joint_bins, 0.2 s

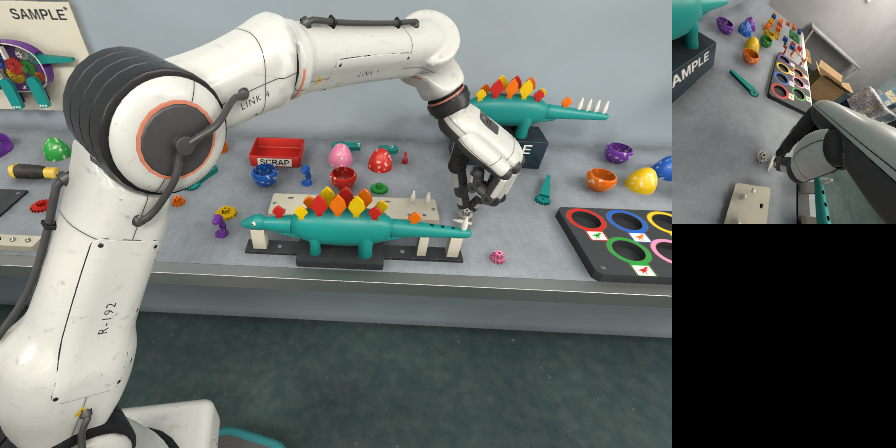R joints 51 27 73 -57 81 52, 405 -591 56, 1 3 -100, -45 -89 -4, 0, tips 21 56 176, 24 74 178, 9 62 97, -14 59 86, -30 57 78. Torso joints 261. Base. Camera -136 -269 491, 75 -10 -65, -12 -99 1

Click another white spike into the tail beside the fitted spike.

128 128 129 128 126 130 0 128 128 128 128 128 128 128 128 128 128 128 128 128 128 128 128 128 128 128
